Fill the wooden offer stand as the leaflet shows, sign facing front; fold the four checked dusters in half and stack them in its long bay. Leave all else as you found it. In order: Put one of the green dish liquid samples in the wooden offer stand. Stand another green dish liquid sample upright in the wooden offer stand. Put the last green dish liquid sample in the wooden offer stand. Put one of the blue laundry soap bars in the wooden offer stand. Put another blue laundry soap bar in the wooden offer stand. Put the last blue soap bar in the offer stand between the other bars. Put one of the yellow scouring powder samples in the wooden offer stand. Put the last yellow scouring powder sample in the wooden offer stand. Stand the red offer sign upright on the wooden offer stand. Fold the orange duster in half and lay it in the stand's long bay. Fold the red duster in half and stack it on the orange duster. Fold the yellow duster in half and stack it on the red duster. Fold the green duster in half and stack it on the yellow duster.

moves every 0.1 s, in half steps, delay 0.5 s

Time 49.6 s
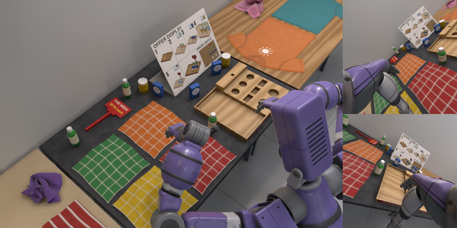C551 R593772463500600500447500585096t515488623i521606624m504606625r487607622e672747471 L502755421500600500553500415096t515512623i521394624m504394625r487393622e490745340

hold
B504500498
B513500493
B526500485
B540500478
B549500473
B557500469
B562500466
B563499465
B561499466
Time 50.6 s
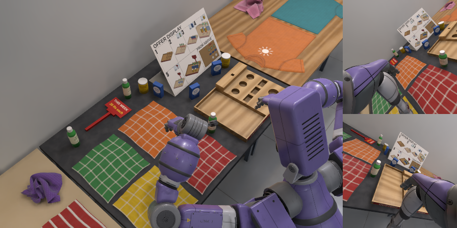C551 R593772469500600500450500587096t515488623i521606624m504606625r487607622e672747474 L501755431500600500550500413096t515512623i521394624m504394625r487393622e486745348

B557499468
B550500472
B539500478
B527500485
B514500492
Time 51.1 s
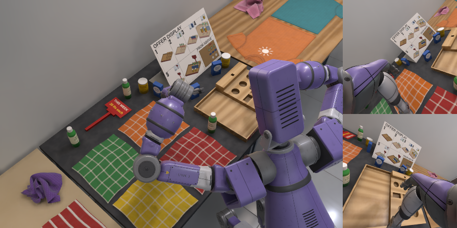C551 R591772497500600500460500592096t515488623i521606624m504606625r487607622e671747494 L495755468500600500540500408096t515512623i521394624m504394625r487393622e472745390

hold
hold
hold
hold
hold
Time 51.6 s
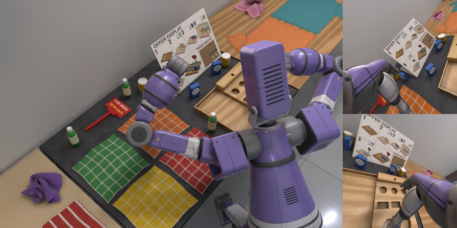C551 R593772522500600500469500595096t515488623i521606624m504606625r487607622e672747510 L495755503500600500531500405096t515512623i521394624m504394625r487393622e463745426

hold
hold
hold
Ri501500500r500492501
Ri502500500m501500500r500462496
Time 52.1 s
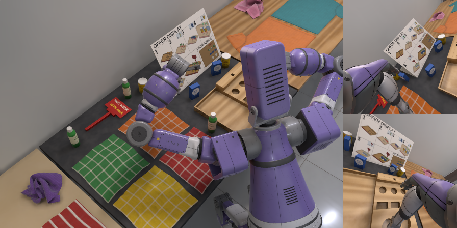C551 R593772521500600500469500595096t515488623i521606624m504606625r487607622e672747510 L495755502500600500531500405096t515512623i521394624m504394625r487393622e463745427

Rm502500500r502437471
Ri502500500m502500500r502446450
Rr503472454
Rr501495472
Rr500500490
Rr500501495
hold
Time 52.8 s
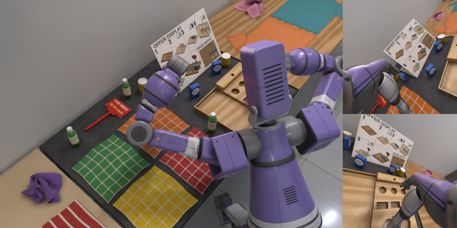C551 R593772521500600500469500595096t515488623i523605624m505606625r488553606e672747510 L495755502500600500531500405096t515512623i521394624m504394625r487393622e463745427

Li501500500r500508501
Li502500500m501500500r500538496
Li502500500m502500500r502563471
Lr502554450
Lr503528454
Lr501505472
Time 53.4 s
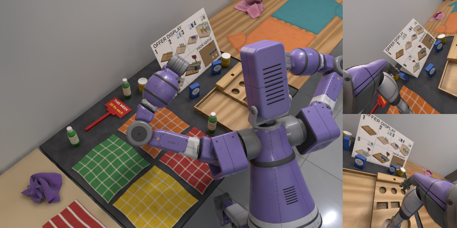C551 R593772521500600500469500595096t515488623i524605624m506606625r490540566e672747510 L495755502500600500531500405096t515512623i521394624m504394625r487393622e463745427

Lr500500491
Lr500499495
R498500498500498500500t500505501i500492501m500494500 L498500502t500495501i501509501m500506500
R493500494500494500500t500511501i500486501m500489500 L493502505t500489501i501514501m500511500
R486500491500490500500t500511501i500486501m500488500 L486504507500498500500t500489501i500514500m500512500
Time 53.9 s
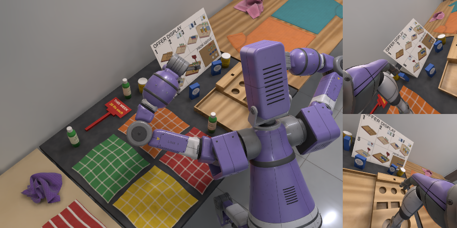C551 R593772521500600500469500595096t515488623i524605624m506606625r490540566e672747510 L495755502500600500531500405096t515512623i523394624m506394625r490460577e463745427

R477502485500484500500t500512500i500489500m500488500 L479506512t500487500i500511500m500512500
R470502477500476500500t500512500i500489500m500488500 L472510519500498500500t500488500i500512500m500512500
R463502472500472500500t500513500i500491500m500488500 L465512523500496500500t500487500i500506500m500512500
R459502471500470500500t500506500i500498500m500497500 L458512526500496500500t500494500i500505500m500505500
R459502471500470500500t501520498i499491499m500491498r500500498 L453514529500496500500t500496500i500502500m500505500
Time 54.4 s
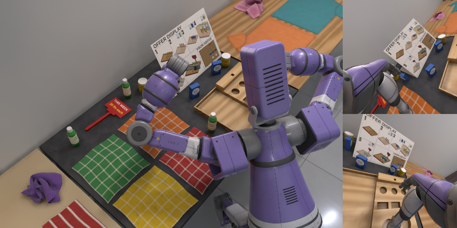C551 R592772521500600500468500595096t515491624i524600625m506603625r490540566e671747510 L495755503500600500531500405096t515509624i524400625m506397625r490460566e463745427

R459500471500470500500t500502500i500498500m500497500r500500501 L449516530500496500500t500497500i500503500m500502500
R459500469500468500500t500512499i499492499m500492499r500500499 L448516532502496500500t500486499i499508500m500507499r500500498
R459502469498468502500t499493501i500503500m500501501r500500501 L448516532502494502500t500499500i500501500m500501500r500501500
R459502471498470502500e473500511 L448516532i500498500r500500501
R459502473500470500500e469494510 L451516531500496500500r500500501
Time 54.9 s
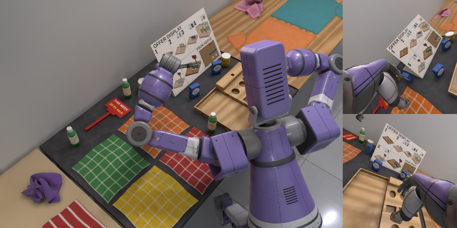C551 R583772514500600500447500585057t515511624i524582626m506583625r490540566e666747513 L486758508500600500534500406057t515489624i524418625m506417625r490460566e463747427

R459502471500468500500e469502512 L451514531500494500500
R459502469500470500500 L448514532
R459500469500470502500 L448516532502496500500
R457500471500468502500 L448516532502494500500
R457502471500468500500 L449516530
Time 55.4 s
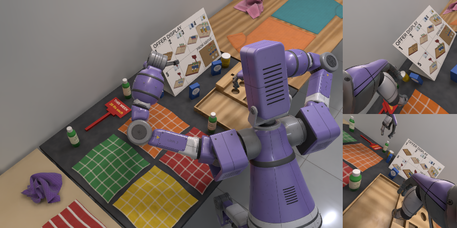C551 R572773506500600500425500566048t515516625i523579625m506579625r490540566e658747517 L472762517500600500537500407048t515484624i523422625m506421625r490460566e463749430

R459502471500470500500 L450514533500496502500e509492524
R459502469500470500500 L448514532502494502500e509494526
R459502471500470500500 L448514532502494500500
R459502471500468502500 L449516530
R459502471500468502500 L451514531500496500500
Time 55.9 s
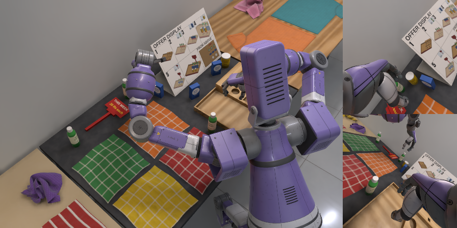C551 R562773499500600500410500544052t514513625i523580625m506580625r490540566e648748520 L459766524501600500541500409052t515487624i524420625m506420625r490460566e464750436

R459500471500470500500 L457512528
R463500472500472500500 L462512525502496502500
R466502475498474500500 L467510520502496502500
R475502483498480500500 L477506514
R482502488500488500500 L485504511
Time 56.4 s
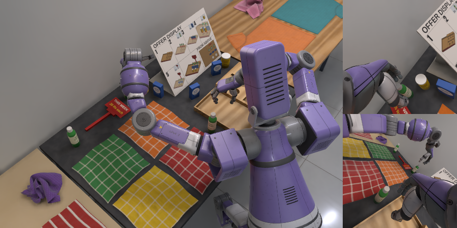C551 R549773490500600500401500513052t514513625i523580625m506580625r490540566e635750522 L444770534501600500545499411052t515487624i524420625m506420625r490460566e467749444

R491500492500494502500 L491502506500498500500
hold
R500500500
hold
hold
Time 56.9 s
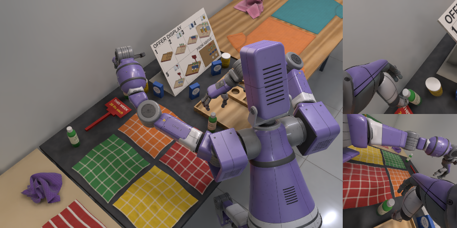C551 R540773483500600500401500489052t514513625i523580625m506580625r490540566e624752522 L434773540500600500548500412052t515487624i524420625m506420625r490460566e472749453

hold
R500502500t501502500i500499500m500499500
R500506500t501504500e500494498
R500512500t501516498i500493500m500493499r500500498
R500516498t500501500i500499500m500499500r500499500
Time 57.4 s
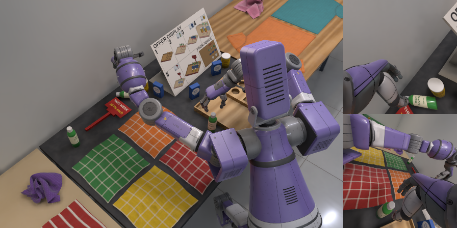C551 R539774482500600500401500485052t514513625i523580625m506580625r490540566e623752522 L433773541500600500548500413052t515487624i524420625m506420625r490460566e473748455

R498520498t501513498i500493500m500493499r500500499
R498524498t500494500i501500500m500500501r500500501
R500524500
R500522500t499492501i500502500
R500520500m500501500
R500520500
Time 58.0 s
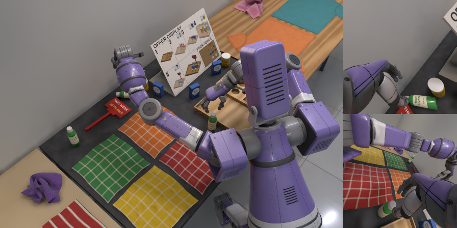C551 R539776482500600500401500485038t515523624i523576625m506576625r490540565e623753523 L433773541500600500548500413052t515487624i524420625m506420625r490460566e473748455

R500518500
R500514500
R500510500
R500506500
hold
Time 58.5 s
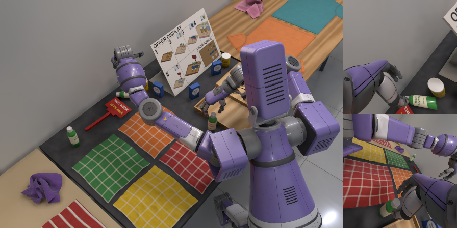C551 R538782482500600500401500485043t515517624i524576625m506576626r490540566e624756523 L433773541500600500548500413052t515487624i524420625m506420625r490460566e473748455

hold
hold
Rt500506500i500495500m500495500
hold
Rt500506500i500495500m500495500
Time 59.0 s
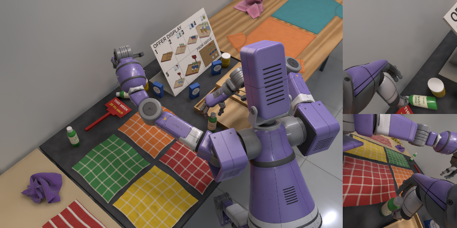C551 R538785482500600500401500485044t515517625i524576625m506576626r490540566e624759523 L433773541500600500548500413052t515487624i524420625m506420625r490460566e473748455

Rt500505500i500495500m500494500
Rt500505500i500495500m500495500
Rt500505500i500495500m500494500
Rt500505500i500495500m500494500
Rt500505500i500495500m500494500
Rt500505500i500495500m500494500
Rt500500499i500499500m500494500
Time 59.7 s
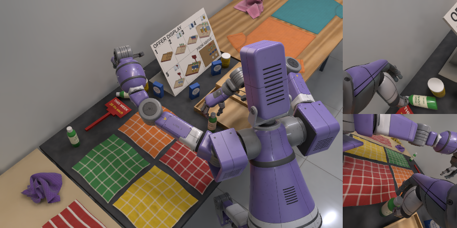C551 R538786482500600500401500485031t515524625i524570625m506570626r490540566e624759523 L433773541500600500548500413052t515487624i524420625m506420625r490460566e473748455

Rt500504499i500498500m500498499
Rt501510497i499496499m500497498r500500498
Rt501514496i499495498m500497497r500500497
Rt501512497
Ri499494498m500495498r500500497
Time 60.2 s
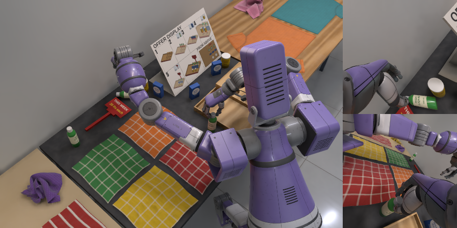C551 R538786482500600500401500485018t515529625i524563626m506561626r490540566e624759523 L433773541500600500548500413052t515487624i524420625m506420625r490460566e473748455

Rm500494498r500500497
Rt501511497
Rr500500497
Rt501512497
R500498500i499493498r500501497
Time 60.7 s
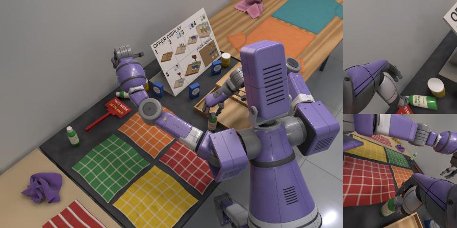C551 R538786482500600500401500485016t515531624i524563626m506561625r490540564e624759523 L433773541500600500548500413052t515487624i524420625m506420625r490460566e473748455

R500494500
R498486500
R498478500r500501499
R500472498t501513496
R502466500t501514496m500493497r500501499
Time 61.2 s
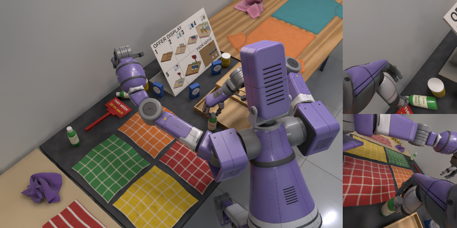C551 R538786482500600500401500485015t515531624i524562625m506560625r490540559e624759523 L433773541500600500548500413052t515487624i524420625m506420625r490460566e473748455

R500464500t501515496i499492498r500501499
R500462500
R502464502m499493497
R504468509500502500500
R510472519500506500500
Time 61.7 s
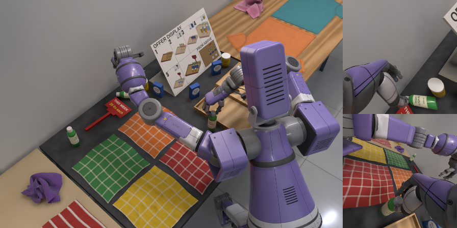C551 R538781481500600500401500485015t515531624i524562625m506560625r490542557e623756523 L433773541500600500548500413052t515487624i524420625m506420625r490460566e473748455

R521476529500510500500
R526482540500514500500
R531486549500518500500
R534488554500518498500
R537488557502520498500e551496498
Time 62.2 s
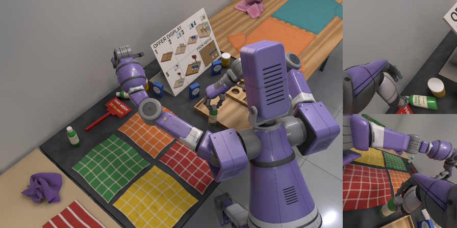C551 R539772482500600500401500485015t515531625i524562626m506560625r490543556e623751522 L433773541500600500548500413052t515487624i524420625m506420625r490460566e473748455

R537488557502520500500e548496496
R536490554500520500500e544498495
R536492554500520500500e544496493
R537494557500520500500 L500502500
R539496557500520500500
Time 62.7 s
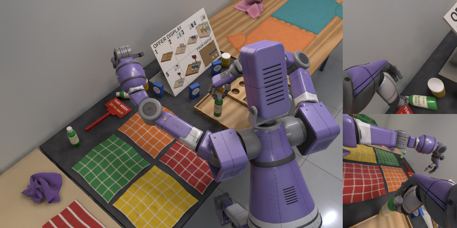C551 R546767494500600499400500499015t515531624i524562626m506560625r490543556e633750522 L433773541500600500548500413052t515487624i524420625m506420625r490460566e473748455

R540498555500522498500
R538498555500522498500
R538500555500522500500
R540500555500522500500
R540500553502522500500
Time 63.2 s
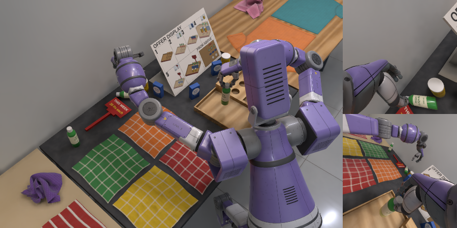C551 R556765509500600500402500518015t515531624i524562626m506560625r490543556e646749521 L433773541500600500548500413052t515487624i524420625m506420625r490460566e473748455

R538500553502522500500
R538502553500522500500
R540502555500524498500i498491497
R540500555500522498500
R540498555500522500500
